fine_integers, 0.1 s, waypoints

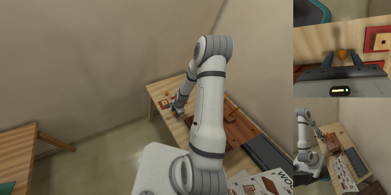R 471 68 20, 0 0 -100, 80 59 0, 56. Base. Camera -5 169 819, 57 15 -81, 26 -97 0
47107,6766,2049,14128,28024,-30,5611,0,0,0

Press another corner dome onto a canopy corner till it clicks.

47139,6777,2014,14131,28021,-28,1611,98,0,0
